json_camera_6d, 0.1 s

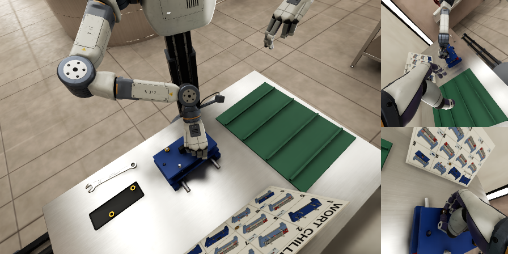R 42 88 743, 11 56 82, 15 81 -57, 5, tips 18 32 106, 19 60 108, 7 44 71, -10 40 63, -21 40 57. L 284 -288 652, 11 57 82, 77 -56 29, 70, tips 15 -5 125, 24 -89 125, 6 -89 125, -10 -40 66, -22 -40 59. Base. Camera 745, -10 -57 -82
{"right": {"position": [0.042, 0.088, 0.743], "rotation": [0.983, -0.181, -0.005, 0.145, 0.806, -0.574], "gripper": 0.005, "thumb": [0.018, 0.032, 0.106], "index": [0.019, 0.060, 0.108], "middle": [0.007, 0.044, 0.071], "ring": [-0.010, 0.040, 0.063], "little": [-0.021, 0.040, 0.057]}, "left": {"position": [0.284, -0.288, 0.652], "rotation": [-0.623, -0.601, 0.501, 0.775, -0.561, 0.292], "gripper": 0.070, "thumb": [0.015, -0.005, 0.125], "index": [0.024, -0.089, 0.125], "middle": [0.006, -0.089, 0.125], "ring": [-0.010, -0.040, 0.066], "little": [-0.022, -0.040, 0.059]}, "base": [0.000, 0.000, 0.000]}

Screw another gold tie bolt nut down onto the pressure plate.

{"right": {"position": [0.043, 0.087, 0.743], "rotation": [0.930, 0.231, -0.285, -0.350, 0.792, -0.501], "gripper": 0.000, "thumb": [0.019, 0.044, 0.101], "index": [0.021, 0.047, 0.102], "middle": [0.007, 0.044, 0.068], "ring": [-0.010, 0.040, 0.061], "little": [-0.020, 0.039, 0.056]}, "left": {"position": [0.285, -0.288, 0.652], "rotation": [-0.623, -0.601, 0.500, 0.775, -0.560, 0.293], "gripper": 0.070, "thumb": [0.015, -0.005, 0.125], "index": [0.024, -0.090, 0.125], "middle": [0.006, -0.090, 0.125], "ring": [-0.010, -0.040, 0.066], "little": [-0.022, -0.040, 0.059]}, "base": [0.000, 0.000, 0.000]}
